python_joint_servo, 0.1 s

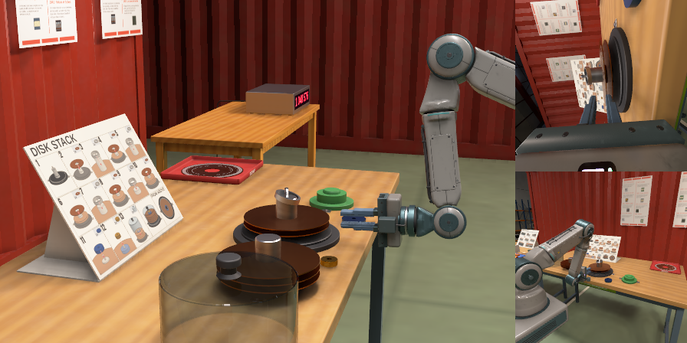R joints 3 61 18 131 -4 -96 73, 590 128 64, 98 19 -6, -6 -1 -100, 17. Torso joints 571. Base. Camera 65 1544 547, 45 -86 -24, -88 -47 0
arm.servo_j([0.055, 1.064, 0.322, 2.287, -0.063, -1.679, 1.278])
arm.gripper.move(0.017)
torso.move(0.571)
base.move(0.000, 0.000, 0.000)

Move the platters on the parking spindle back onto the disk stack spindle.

arm.servo_j([-0.011, 1.042, 0.405, 2.253, 0.049, -1.659, 1.228])
